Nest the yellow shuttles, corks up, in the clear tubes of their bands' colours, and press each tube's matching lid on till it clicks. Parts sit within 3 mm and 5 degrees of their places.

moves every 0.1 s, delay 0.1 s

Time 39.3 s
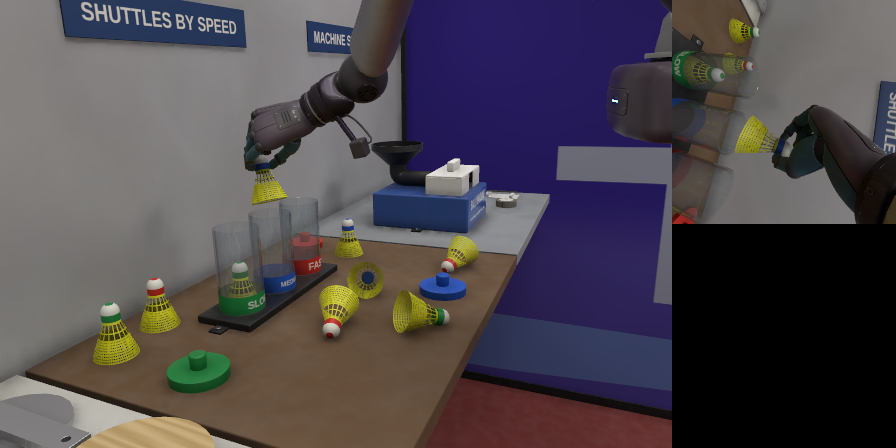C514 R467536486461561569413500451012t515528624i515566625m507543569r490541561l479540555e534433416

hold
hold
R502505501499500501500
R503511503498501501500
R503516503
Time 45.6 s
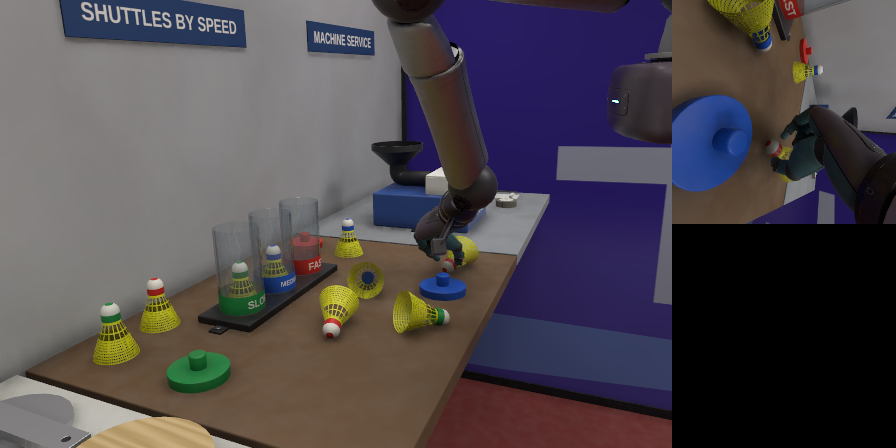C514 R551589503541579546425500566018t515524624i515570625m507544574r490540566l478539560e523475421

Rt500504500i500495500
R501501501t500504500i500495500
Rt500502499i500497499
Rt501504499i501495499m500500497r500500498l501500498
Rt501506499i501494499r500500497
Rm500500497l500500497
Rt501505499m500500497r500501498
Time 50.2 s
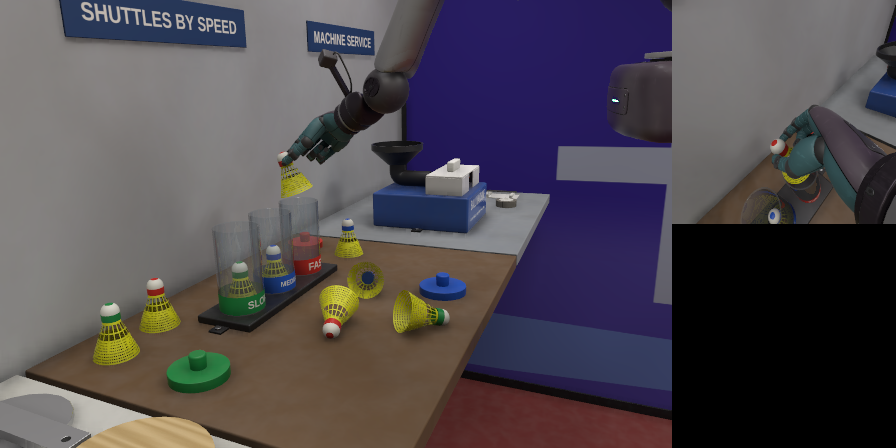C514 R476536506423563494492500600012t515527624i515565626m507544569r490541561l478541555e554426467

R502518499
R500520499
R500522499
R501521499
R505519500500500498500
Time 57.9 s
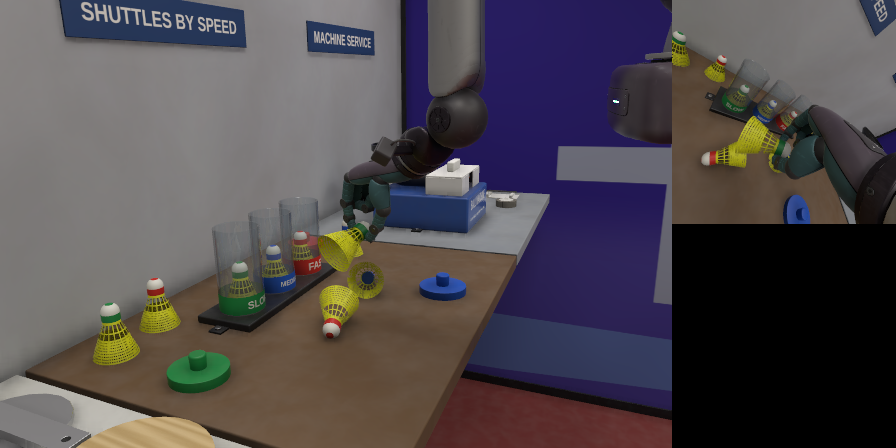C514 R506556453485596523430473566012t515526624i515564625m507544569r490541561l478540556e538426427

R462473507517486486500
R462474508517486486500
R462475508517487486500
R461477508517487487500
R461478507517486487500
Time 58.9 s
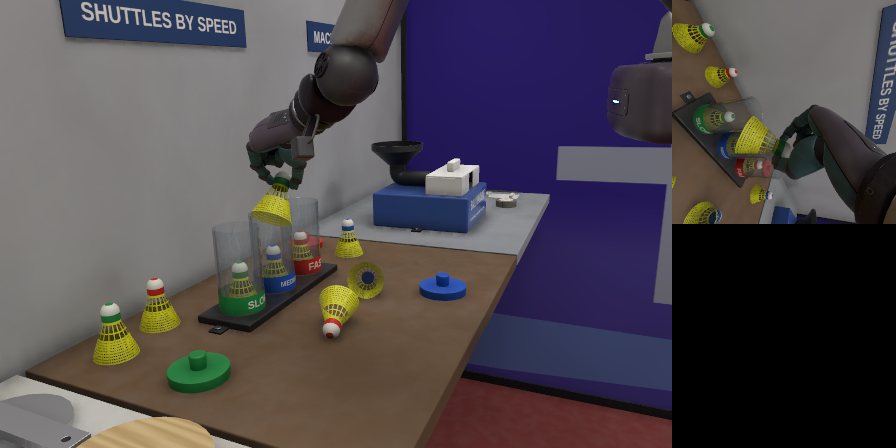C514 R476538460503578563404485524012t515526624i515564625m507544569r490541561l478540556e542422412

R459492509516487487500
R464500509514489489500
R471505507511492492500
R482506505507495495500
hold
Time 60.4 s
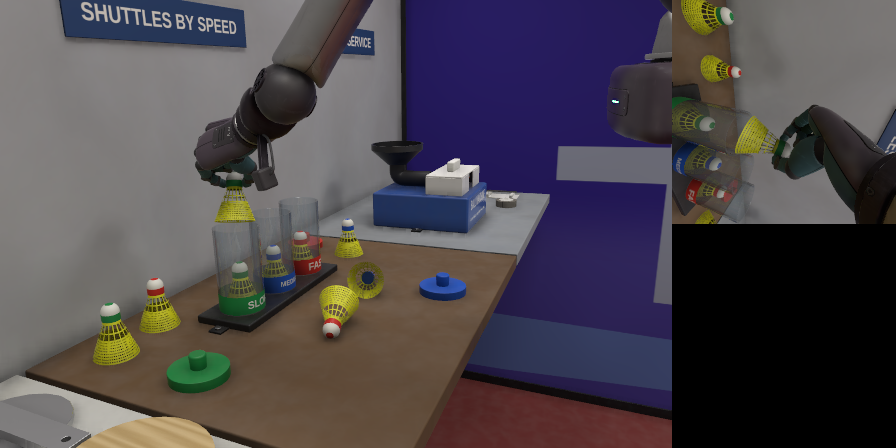C514 R457540465503561579400500504012t515526624i515564625m507544569r490541561l478540556e534434410

R501522501
R501521497498500500500
R501519493495500500500
R501517489491500501500
R501516488487500501500
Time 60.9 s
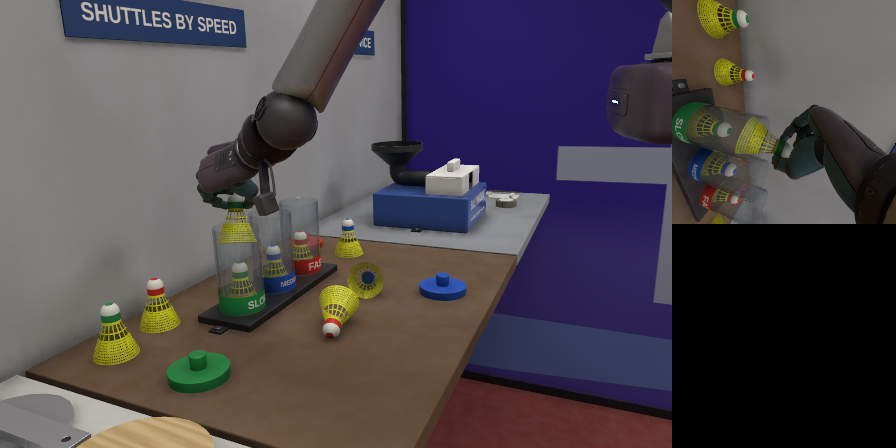C514 R457549464503563578400500504012t515526624i515564625m507544569r490541561l478540556e531440410

R501514491485500501500
R502512495486500501500t501504500i500498500l500500499
R502509499490500501500t500501500i500499500l500500499
R501507500t500499500i500501500l500500501
R501504501497500500500t500497500i500502500l500500501
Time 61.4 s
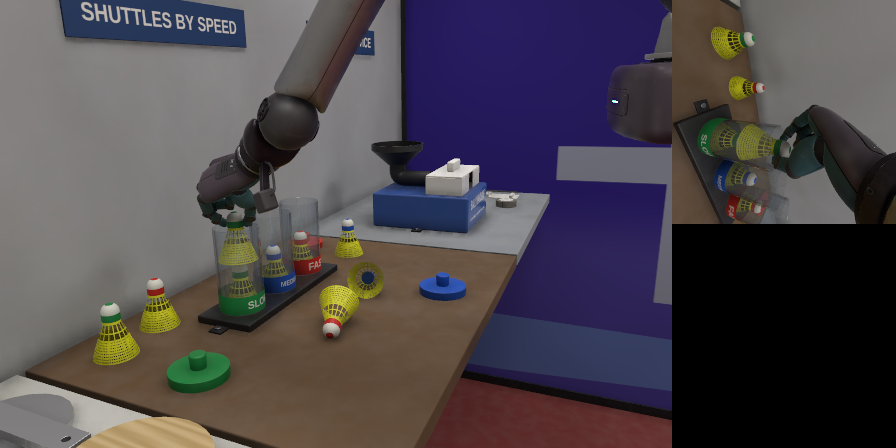C514 R457555461502575566400499504013t515526624i515565625m507544569r490541561l478540555e531440414

hold
hold
Rt500501500i500502500m500500502r500500502l501500501
Rt500501500i500502500m500499503r500499503l501499502
Rm499500504r500499503l501499503
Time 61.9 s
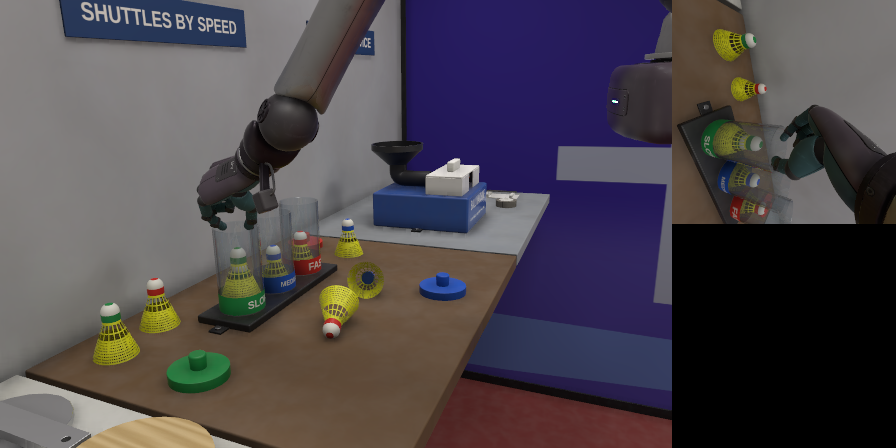C514 R457556461502576565400500504016t515524624i515567625m507543570r490541562l478540556e531440416

Ri500501500r500500502l500500502
Rm500500502r500500502
Rm500500502l500500501
R502498501
hold
hold
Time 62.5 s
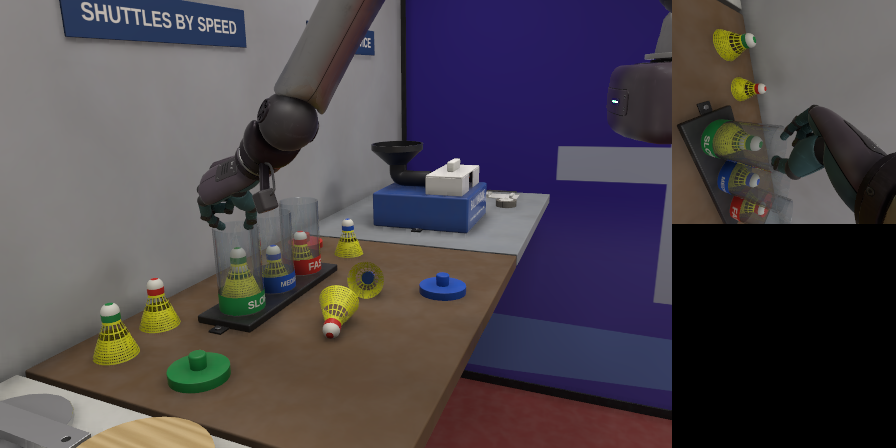C514 R457555461502576565400500504016t515525624i515569625m506543574r490540566l478539560e531440416

hold
R499488499
R495480495499498500500
R484479487497492499500
R475488480495485498500t501496500i500504500
R466498475493480497500
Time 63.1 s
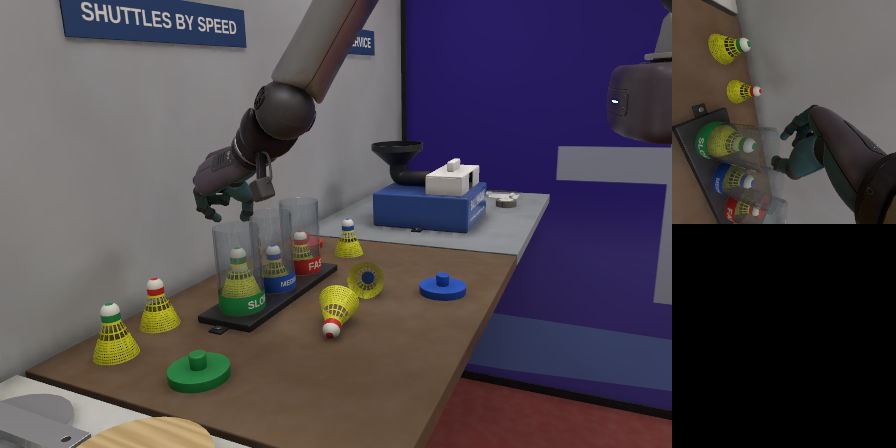C514 R455551459501577564400500502016t515525624i515569625m506543574r490540566l478539560e532437415

R463505473492477497500t500496500
R463510472491477497500
R463512472491476497500
R463515472491476497500
R463516472491476497500
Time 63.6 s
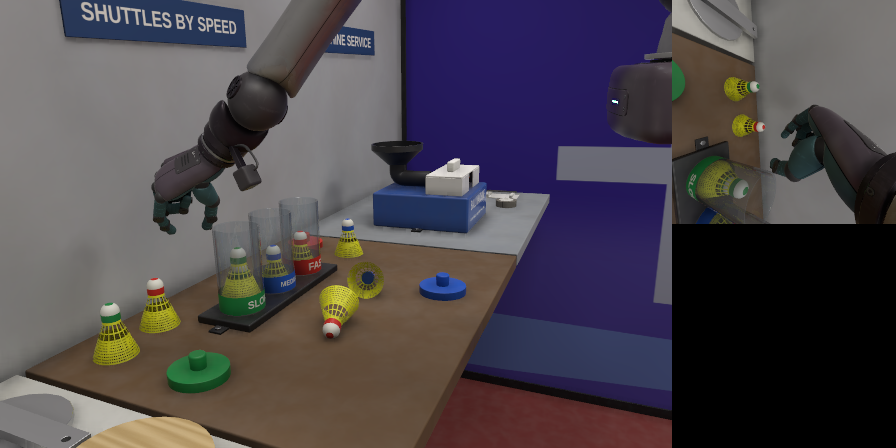C514 R441553448487583555404503473023t515520624i515573626m506543574r490540566l478539560e530441420

R463519473490476497500
R464521474490476497500
R465523475490476497500
R467524477491476497500
R472524480493480497500
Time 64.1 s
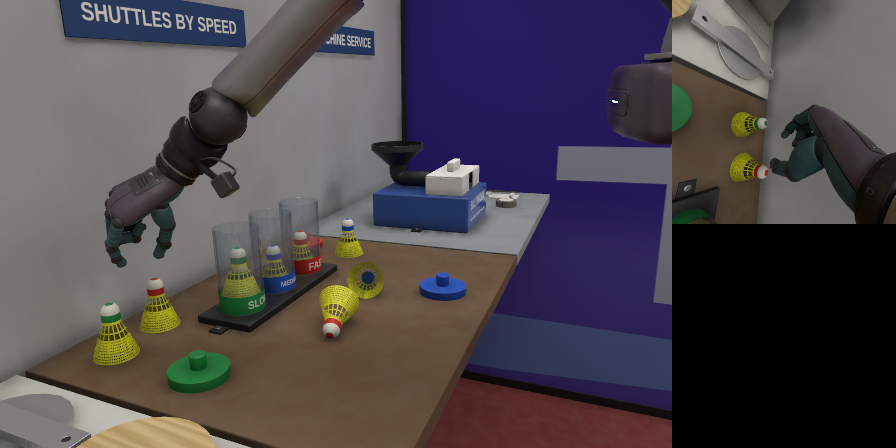C514 R425561437477589538417502444023t515520624i515573626m506543574r490540566l478539560e526455427

R479522485494485498500
R488516489496491499500
R495508494
hold
hold
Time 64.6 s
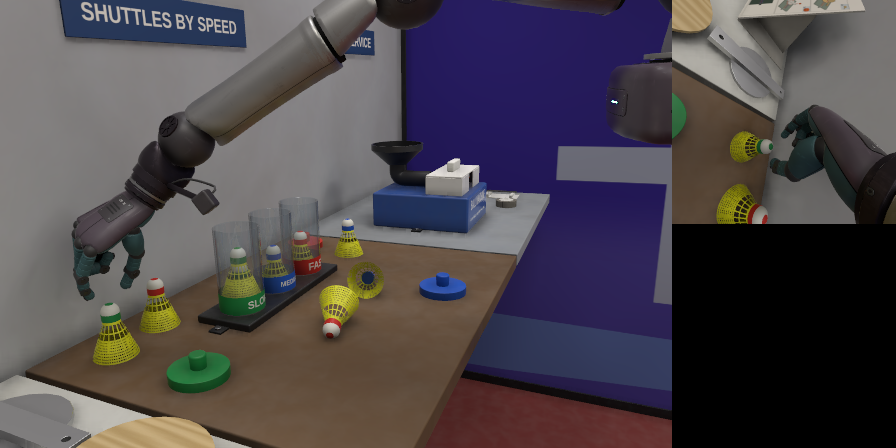C514 R417569430473593527430500428023t515520624i515573626m506543574r490540566l478539560e524475429

hold
hold
R501508500
R501517500
R501524500
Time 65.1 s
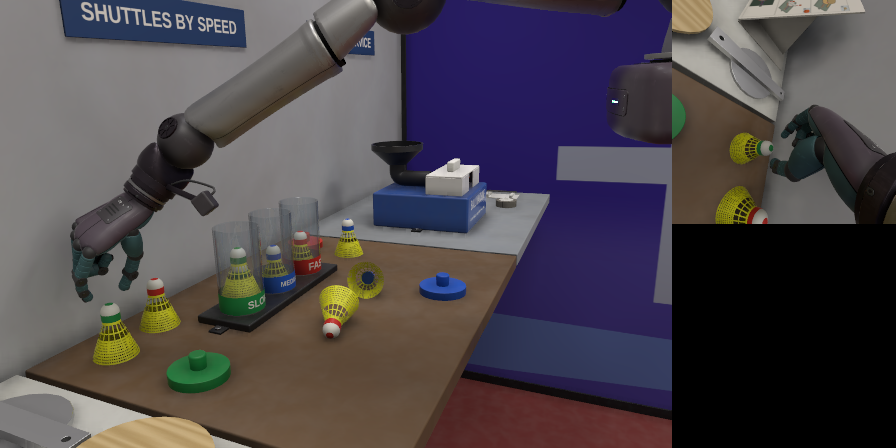C514 R416570430473593526430500428023t515520624i515573626m506543574r490540566l478539560e524476429

R501523500t500506500i500495500
R502518501
R502511501500499501500t500506500i500495500
Rt500505500i500494500
Rt500505500
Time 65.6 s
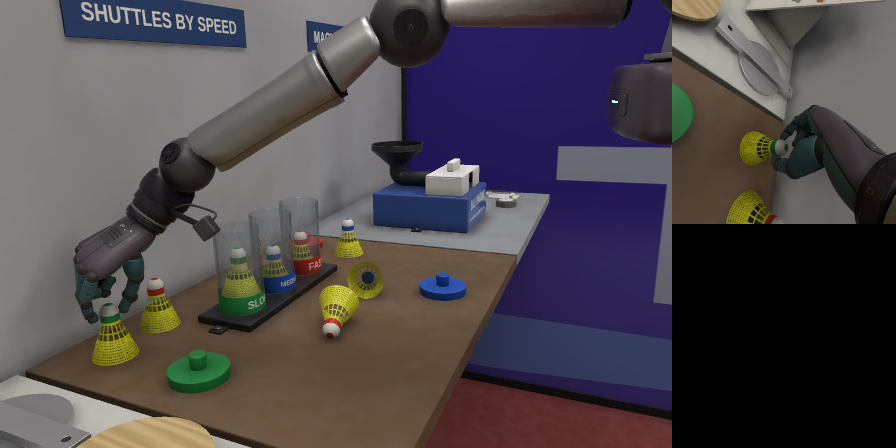C514 R416578430473593526431500428015t515526625i515568626m506543574r490540566l478539560e525487429

R502500500t500502500
Rt500504499i500495499m500500499r500500499l501500499
Rm500500497r500500497l501500498
Rt501506498i501493498l501500497
Rt501506499m500500497r500500497
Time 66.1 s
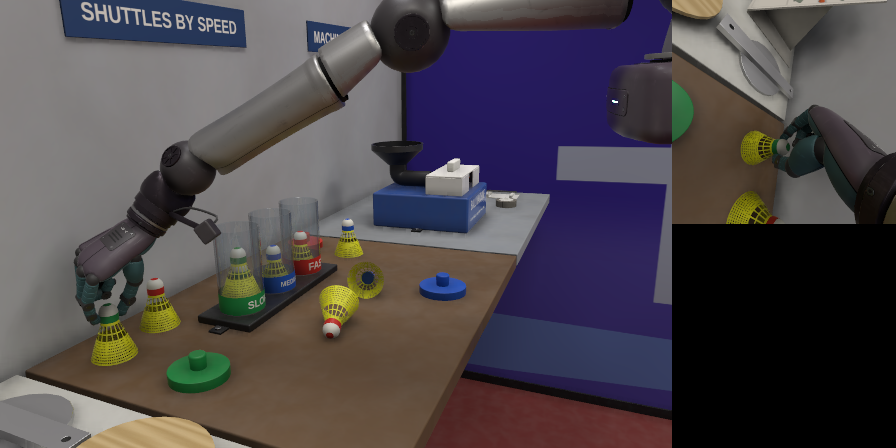C514 R416578430472592526431499428012t514528625i515565626m506543572r490540564l479539558e525488429

Ri501494499m500500497r500501498l500501498
R503492502
R505480504499500499500
R510463509498499497500e498455502
R518448516496499495500
R526439523495498494500
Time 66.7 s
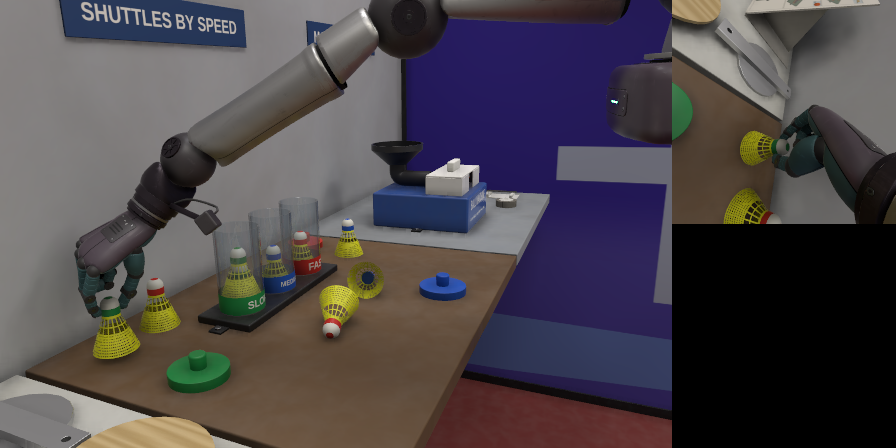C514 R417574431473593525431500427011t515528625i515565626m506543569r490541562l479540556e524481430

R532437529493498493500
R537438532493497492500
R540441535493497492500
R543445538493497492500e520448523
R546449541493497492500e522455523
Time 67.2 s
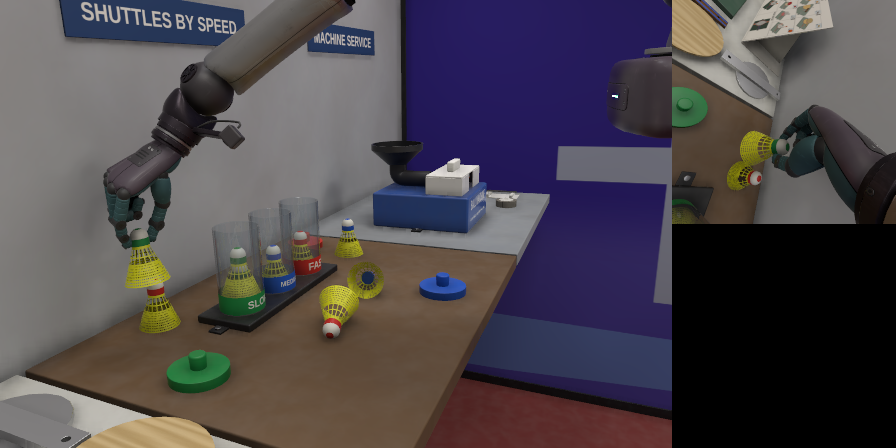C514 R428551441481597517433500425011t515528625i515565626m506543569r490541562l479540556e527453437

R549455544493497492500e522462524
R551462546493497492500
R549475544494498492500
R542491538495498494500
R531502527496498495500
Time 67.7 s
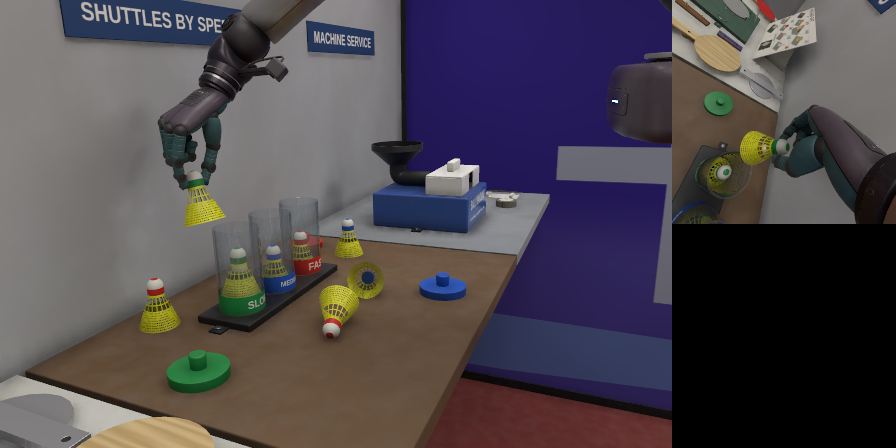C514 R446535457490599508436500423011t515528625i515565626m506543569r490541562l479540556e536437447

R519504516
hold
hold
hold
hold
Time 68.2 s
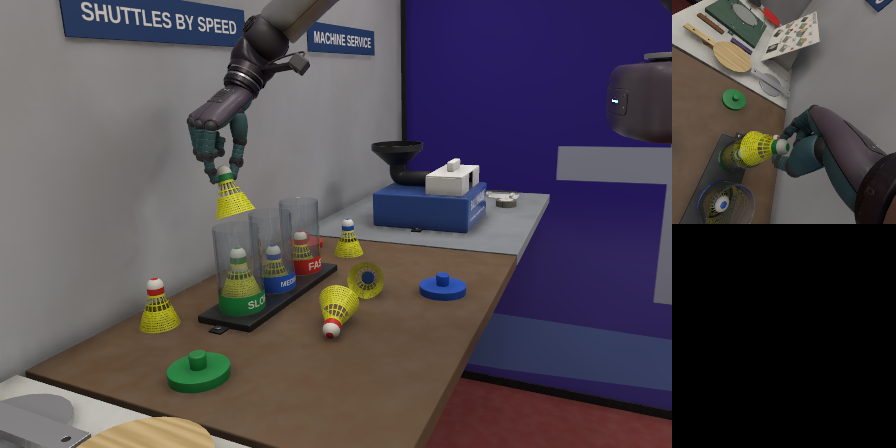C514 R454535464494600505438500422011t515528625i515565626m506543569r490541562l479540556e538436452

hold
R500505501500501500500
R500512502
R500517502
R500519502500501501500
R500519501
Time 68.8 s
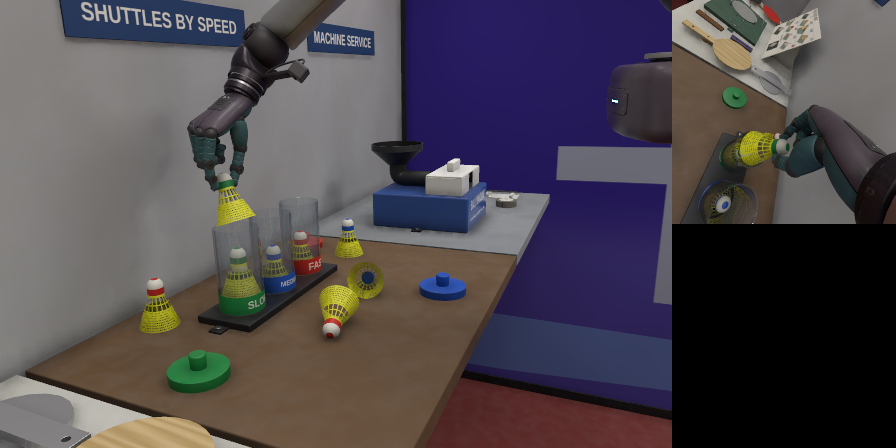C514 R454539465494600505437500422011t515528625i515565626m506543569r490541562l479540556e538438453

R500520501
R504521499502500503500
R508524495503500505500
R512526491506500507500e502497502
R514526489507500509500e504494504
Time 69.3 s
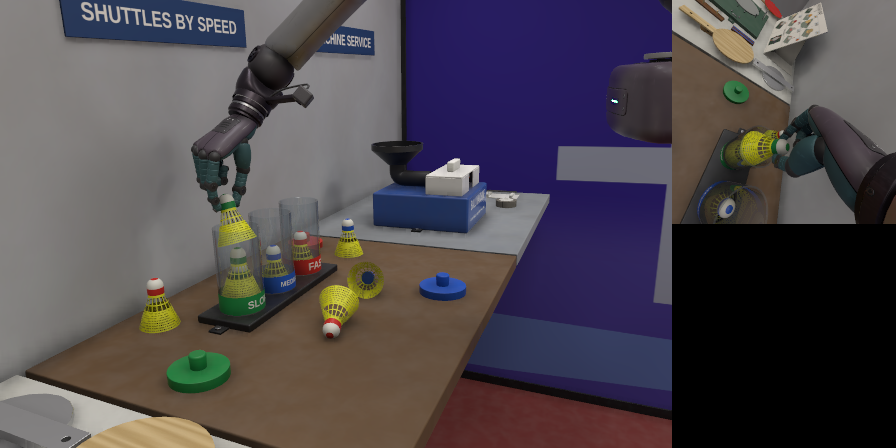C514 R455548464491599506437499423011t515528625i515565626m506543569r490541562l479540556e537442454

R512524490507500509500
R509520494506500507500t500504499i500496499m500500499r500500499
R506514497504500505500t500501500i500499500m500500499
R504509499t500499500i500501500m500500501r500500501
R502505500t500497500i500503500m500500501r500500501
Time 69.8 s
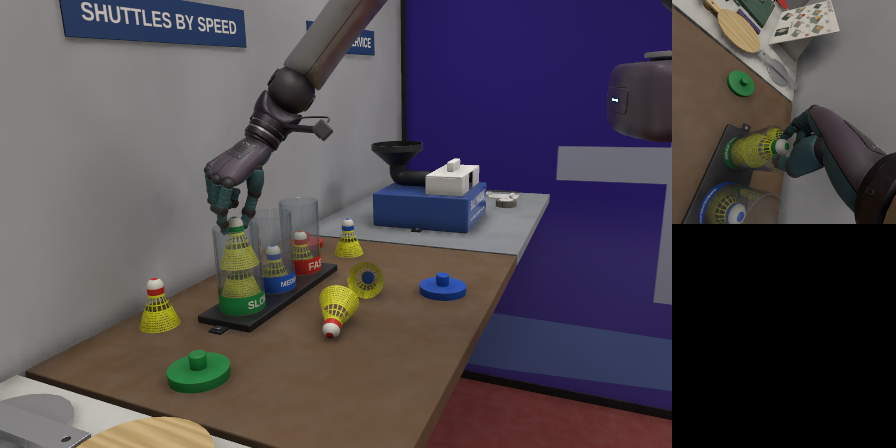C514 R458556462481597514437499423012t515527625i515566626m506543568r490541561l479540556e538441457

Rt500496500i500504500
hold
Rt500499500m500500502r500500502l500500502
Ri500500499
Rm500500502r500500502
Rm500500502r500500502l500500502
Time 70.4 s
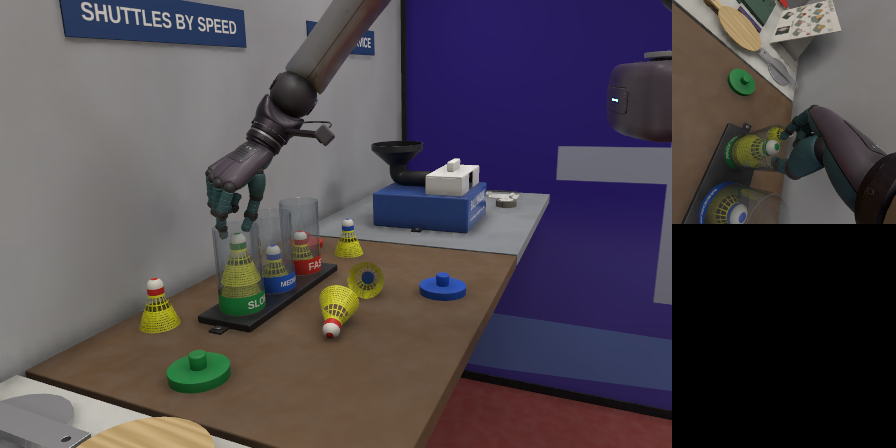C514 R458557462481597515437499423018t515524625i515569626m506543571r490541564l479540557e538441458

R503494501t501501500m500500502
R505484502m500500502r500500502
R512477507498503499500l500499501
R522479515493508497500i500499500
R531484523489513495500t500496499i500503500
R538492528485516494500
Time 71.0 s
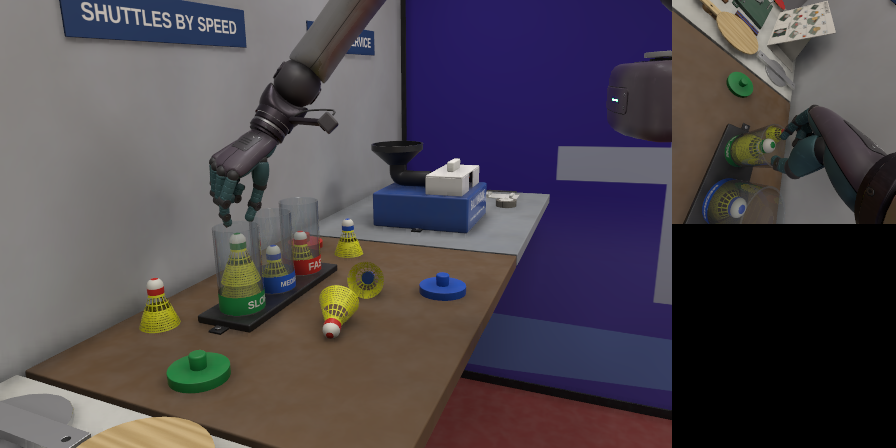C514 R460552463482597513435498424017t515525625i515570625m506543574r490541566l478539560e541437458

R540497530484517494500t500497500e518494522
R541500530483518494500m500500501
R541503530483518493500
R542505529483518493500
R542508529484518493500
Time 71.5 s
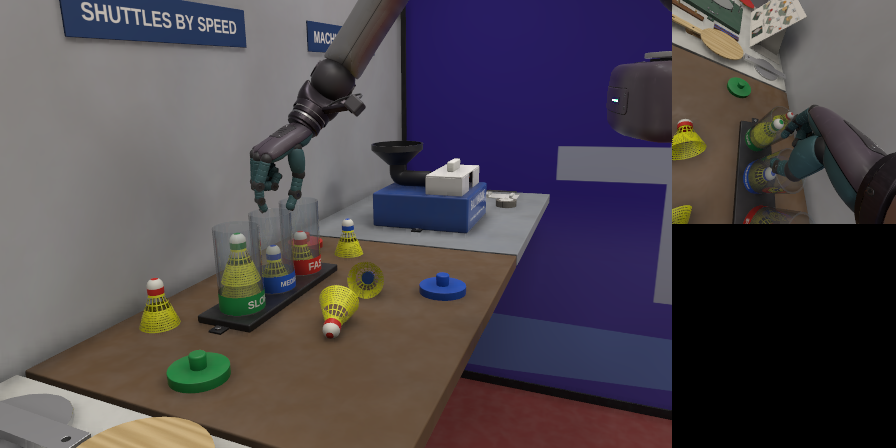C514 R475551474491600495419490443022t515521625i515573625m506543574r490541566l478539560e548434467

R542510529484518493500
R541512528484518493500
R541514528483518494500e515513524
R541517526483518494500
R541520526483519494500
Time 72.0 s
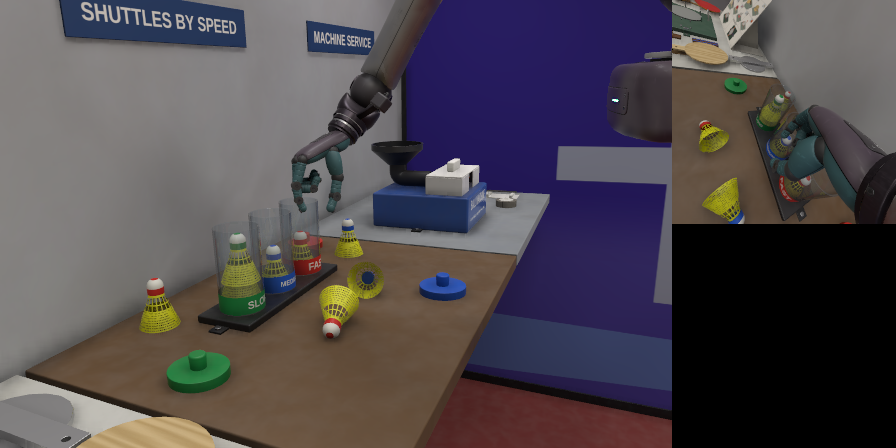C514 R491555485497597475407488466022t515521625i515573625m506543575r490541566l478539560e555436477

R539523524484518493500
R537527522484518493500
R534532518484518493500
R529537514484518494500
R522539509485517494500
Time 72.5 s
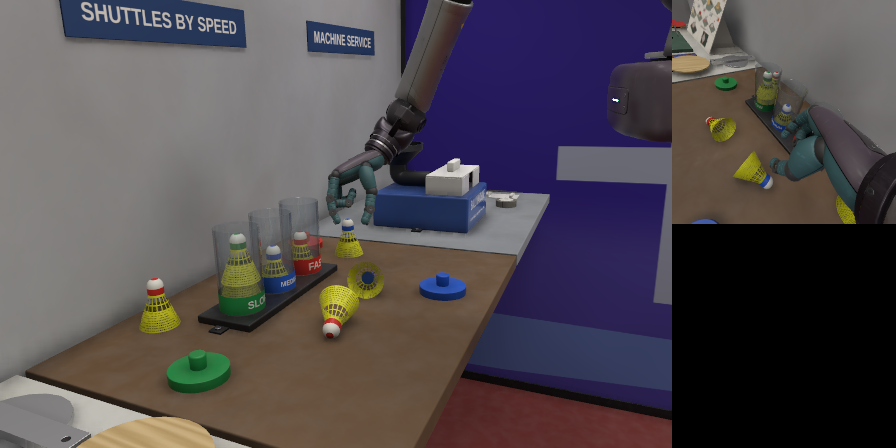C514 R506564493497589455401493493022t515521625i515573625m506543575r490541566l478539560e561445487

R515537504488513495500
R509529500492509497500
hold
R502508499498503499500
hold
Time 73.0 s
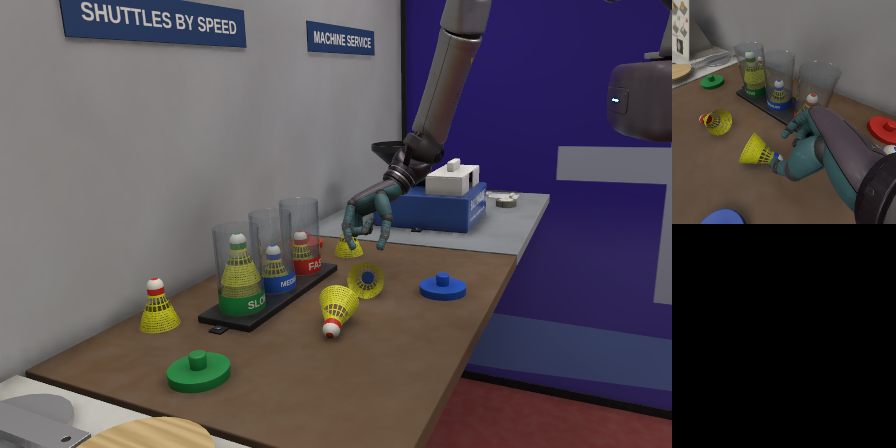C514 R512577495493581442401499510022t515521625i515573625m506543575r490541566l478539560e564458493

hold
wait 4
R500499498
hold
hold
hold
